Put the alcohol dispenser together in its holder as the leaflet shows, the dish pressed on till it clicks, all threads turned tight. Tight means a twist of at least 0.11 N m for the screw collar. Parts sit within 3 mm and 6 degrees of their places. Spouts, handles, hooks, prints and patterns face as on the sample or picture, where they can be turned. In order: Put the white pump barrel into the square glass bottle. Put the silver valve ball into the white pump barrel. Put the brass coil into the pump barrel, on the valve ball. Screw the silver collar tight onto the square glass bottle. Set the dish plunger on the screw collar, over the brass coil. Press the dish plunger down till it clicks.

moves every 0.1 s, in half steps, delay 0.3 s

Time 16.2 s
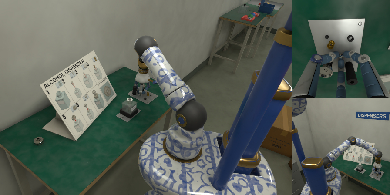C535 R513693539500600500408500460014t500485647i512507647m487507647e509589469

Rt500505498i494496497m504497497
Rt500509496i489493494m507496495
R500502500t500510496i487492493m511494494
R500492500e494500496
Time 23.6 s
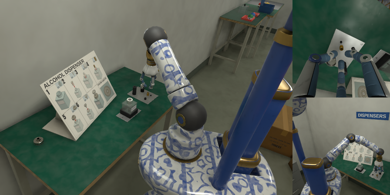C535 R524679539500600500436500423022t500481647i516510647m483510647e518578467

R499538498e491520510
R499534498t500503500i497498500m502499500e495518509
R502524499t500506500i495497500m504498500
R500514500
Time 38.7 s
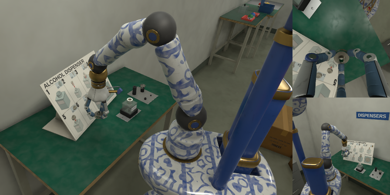C535 R465662448499600499476499403035t500476646i522513646m478513646e515549408

R560478585501470497500
R561478587499472498500
R560478585500472500500
R557480580502472499500
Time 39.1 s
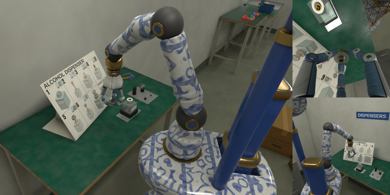C535 R478657467499600500498500400035t500476646i522513646m478513646e521547415

R549488570502476499500
R539498557500480500500
R525510537502488499500e509504529
R513516518502494499500e513502525
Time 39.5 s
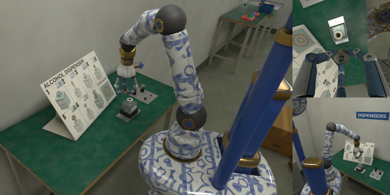C535 R492653485500600500519500402035t500476646i522513646m478513646e524547423

R505512506e509500516
R501506502e506500508
R500502500e506500504
Re508500503
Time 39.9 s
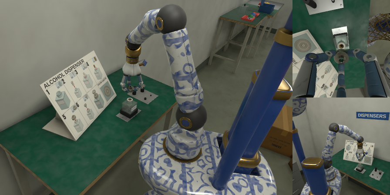C535 R496655492500600500527500404035t500476646i522513646m478513646e525548429

R500500500
hold
Rt500515494i480490490
hold
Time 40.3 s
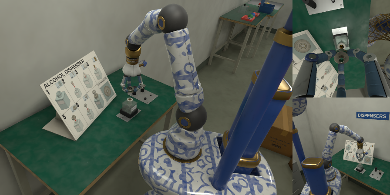C535 R496656492500600500527500404035t500476646i522513646m478513646e527548431

hold
R500510500500492500500e509500511
R502520499500482500500e514502522
R502532499500474500500e524504535
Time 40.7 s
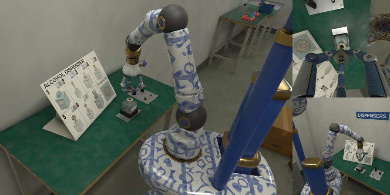C535 R496656492500600500527500404035t500476646i522513646m477513646e527548431

R500538500500470500500e535508548
R501538502500470500500e535510548
R500536500501474502500e528512542
R497532499501482502500e517512534
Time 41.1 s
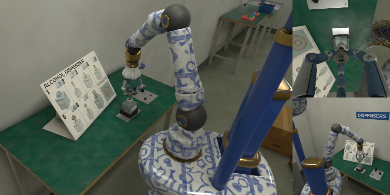C535 R497661492500600500541500409035t500476646i522513646m477513646e530549435

R498528501501488502500e507512525
R500522500500492500500e502508519
R499514498500498500500e503506512
R500508500500522500500e507506510
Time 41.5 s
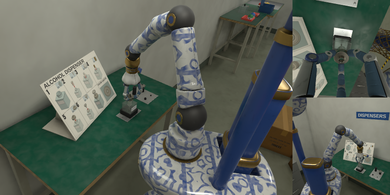C535 R496669492500600500556500417035t500476646i522513646m477513646e535551445

R500506500500550500500
R500506500500576500500
R499504498500596500500m521490490
R499504498500606500500
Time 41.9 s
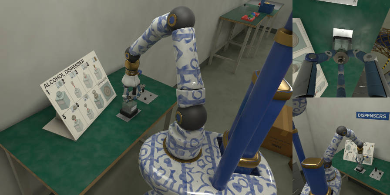C535 R497671492500600500548500412035t500475646i522513645m477512646e536553448

R500504500500608500500
R500502500500608500500
R499502498498608501500
R499504498498606501500
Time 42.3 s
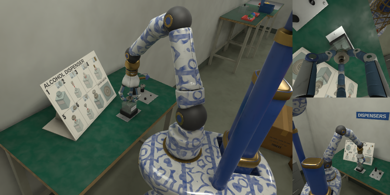C535 R497672492500600500480500402035t500476646i522513646m478513646e533553446

R497504499500608500500
R497502499499606498500
R498502501498606501500
R498504501498608501500
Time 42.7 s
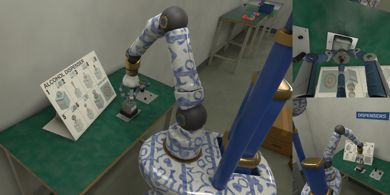C535 R497672492499600500415500447035t500476646i522513646m478513646e529552443

R498504501500608500500
R496504502500608500500
R498504501500606500500
R498504501500608500500
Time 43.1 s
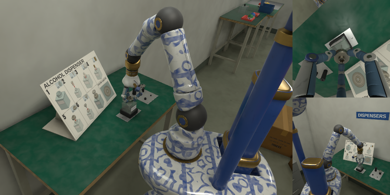C535 R497672492500600500403500524035t500476646i523513646m478513646e525553440

R498504501500608500500
R498502501500608500500i479491490
R499502503500608500500
R499504503500606500500
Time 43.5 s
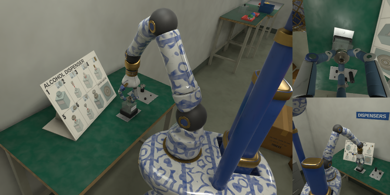C535 R497672492500600500449500586034t500476646i523513646m478513646e520553437

R498504501500606500500
R498504501502606499500
R498504501502608499500e464514479
R500504500500610500500
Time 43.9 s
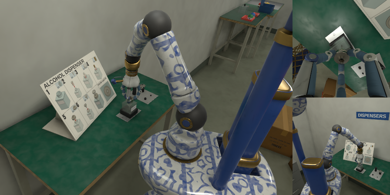C535 R497672492500600499526501597035t500476646i522513646m478513646e515555434

R500504500500606500500
R500504500500606500500
R500504500500608500500
R500504500499606498500
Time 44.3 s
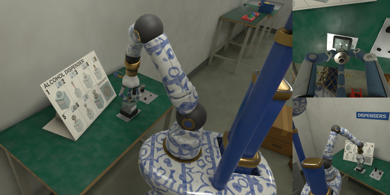C535 R496672492500600499588501548035t500476646i522513646m478513646e508557430

R500504500499606498500
R499504498501608497500
R499504498499608498500
R499504498500606500500e453540477
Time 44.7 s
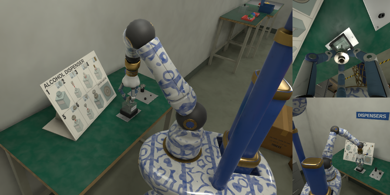C535 R497672492499600499596500471034t500476646i522513646m478513646e502561426

R499504498500602500500
R497504499499582498500
R497504499499556498500
R497504499500528500500
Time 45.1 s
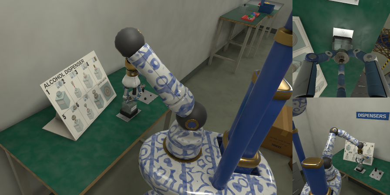C535 R497672492499600500546501411034t500476646i522513646m478513646e494567422

hold
hold
Rt500511496i484493493m516491493
Rt500504499i494498498m505497498
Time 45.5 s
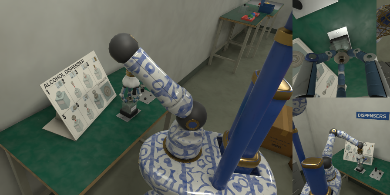C535 R497672492500600500513500401034t500476646i522513646m478513646e489571420

Rt500499500i501500500m499500500
Rt500499500i501500500m499501500
Rt500498500i501501500m499501500
R497500499500496500500t500498500i501501500m498501500
R499498498500474500500t500495500i503503500m496502500
R500498500500448500500t500494500i504503500
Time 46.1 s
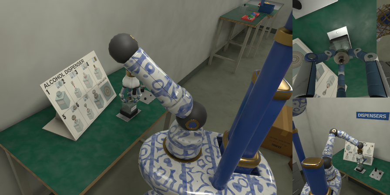C535 R497673492500600500513500401039t500474646i525514646m476514646e489572420

R500500500500422500500
R500500500501402502500i502500500
R500498500501394502500
R500498500500392500500
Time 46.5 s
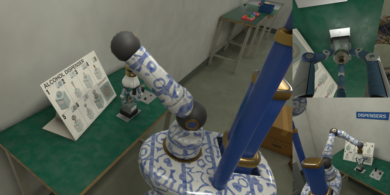C535 R497673492500600500540500408047t500468646i528517646m473516646e491570420

R500500500500394500500m499500500
R501500502500392500500
R501498502500392500500
R500498500501392502500
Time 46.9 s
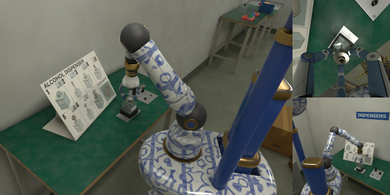C535 R496673492500600500593500464050t500467646i529516646m472516646e498564424

R500498500501392502500e529486516
R500500500500392500500
R500500500500392500500
R500500500500392500500
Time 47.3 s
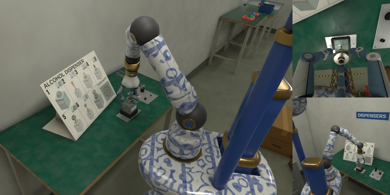C535 R497673492500600500590500544050t500467646i529516646m471516646e505559428

R500498500500394500500
R500500500498392501500
R500500500498394501500
R500500500500394500500
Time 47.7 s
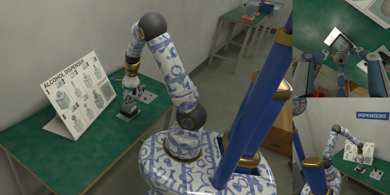C535 R496673492500600501529500596050t500467646i529516646m471516646e511556432

R500498500500392500500
R500498500500390500500
R500500500500392500500
R500500500500392500500
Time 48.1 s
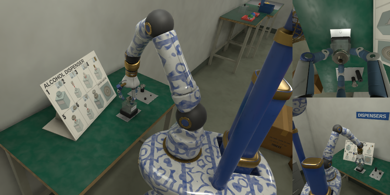C535 R496673492500600500451500587050t500467646i529516646m471516646e517554436

R500500500500392500500
R501500502500392500500
R500500500498394501500
R500498500498394501500
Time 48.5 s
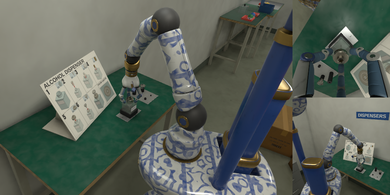C535 R496673492500600500403500523050t500467646i529516646m471516646e522553439

R502498499500394500500
R500500500500392500500
R500500500500394500500
R500500500500392500500
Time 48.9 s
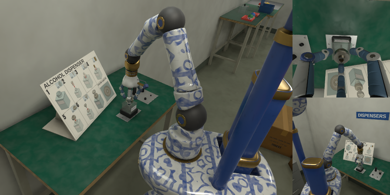C535 R496672492500600500417500445050t500467646i529516646m471516646e527553442

R502500499501392502500
R500500500500394500500
R500500500500394500500
R500500500500398500500t500502500i498499500m502499500e529504520
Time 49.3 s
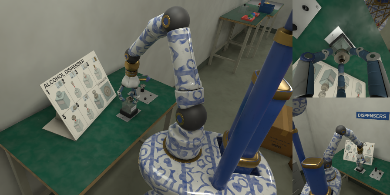C535 R496672492500600500483500401050t500467646i529516646m471516646e531553445

R500500500500420500500t500504500i496498500m504498500e532506523
R501500502500446500500e536508526
R500500500500472500500t500504500i496498500m504498500
Rt500504500i496498500m504498500
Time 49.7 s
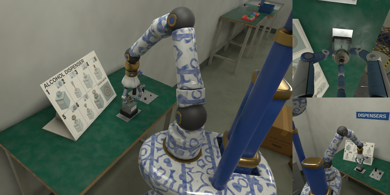C535 R496673492500600500557500418048t500468646i528516646m472516646e537553449

R500498500t500504500m499500500
R501498502498500501500t500504500i500501500m499501500
Rt500501500
R500500500t500505498i493496497m509495497
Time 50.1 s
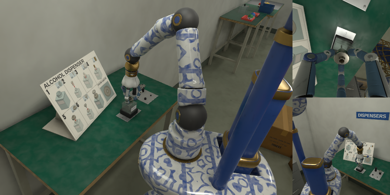C535 R496673492500600500571500430039t500473646i524514646m476514646e541555452

Rt500511496i485491494m517490494
Rt500515493i479488490m522488490e506502504
R500500500500506500500m520489491
R500500500500526500500i481489491
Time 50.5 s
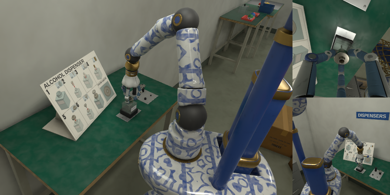C535 R496672492500600500571500430037t500475646i523514646m476514646e542555453

R500498500502550499500
R500500500502574499500
R500500500500594500500
R500500500500604500500
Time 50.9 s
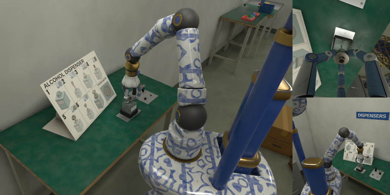C535 R497673492500600500561500421035t500476646i523513646m477513646e542555453

R499500498500608500500
R499500498500606500500
R500500500500604500500
R498500501500606500500
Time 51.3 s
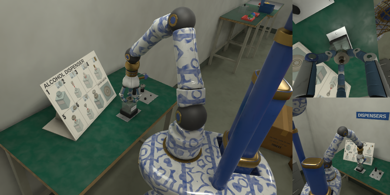C535 R497673492500600500494500400035t500476646i523512646m477513646e538554450

R498500501500606500500
R500500500500606500500
R499500498500606500500
R499500498499606498500
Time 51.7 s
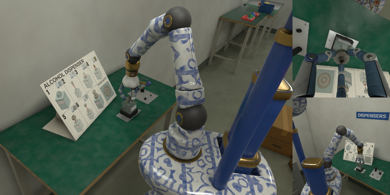C535 R497673492499600500425499434035t500476646i523512646m477513646e533553446

R498500501499604498500i480491491m518489491
R498500501500604500500
R500500500500606500500
R500500500500606500500
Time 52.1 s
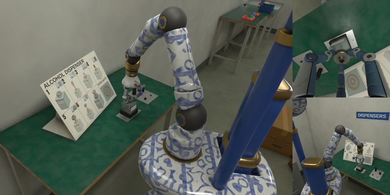C535 R497673492500600500400500508035t500475646i523512646m477513646e528553443

R500502500500606500500
R500502500500606500500
R500500500500606500500
R500500500500604500500
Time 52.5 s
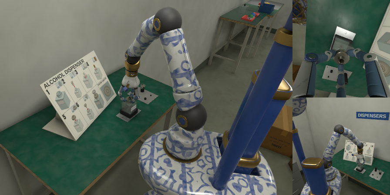C535 R496673492500600500436500577035t500476646i522513646m477512646e524553440

R500500500500606500500
R500500500499606498500
R500500500499606498500i481489491
R500500500500604500500
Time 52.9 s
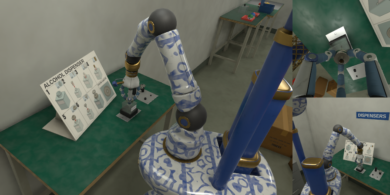C535 R497673492499600500510500600035t500476646i522513646m477512646e519554437

R500500500500604500500
R500500500500604500500
R500500500500606500500
R500500500499606498500
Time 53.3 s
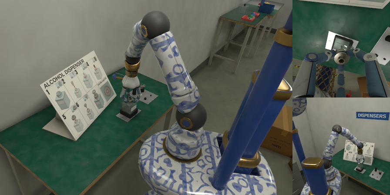C535 R497673492500600500578500562035t500475646i523512646m477512646e514555434

R500500500499606498500
R500502500500604500500
R499502498500604500500
R499500498499606498500
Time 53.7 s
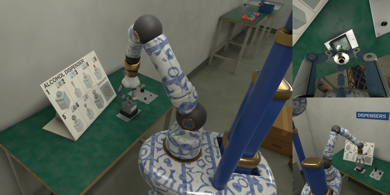C535 R497673492500600500599500487035t500475646i523512646m477512646e508558430

R499502498499600498500
R499502498500580500500
R500500500500554500500i478494491m515484491
R500500500500528500500i476497491m512481492
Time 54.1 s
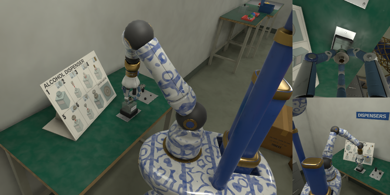C535 R497673492500600500561500421035t500475646i524510646m479515646e501562426

Ri476500491m511479491
Ri475501491m510478491
hold
Rt501511496i481497493m512490494
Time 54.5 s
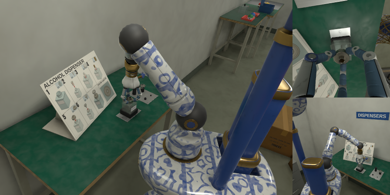C535 R496673492500600500531500405035t500476646i526506645m481517645e497565424

Rt500504499i493500499m505498499
Rt500499500i501500500m501503500
R500500500500500500500t500499500i501501500m500503500
Rt500498500i501501500m499502500
Rt500498500i501502500m499502500
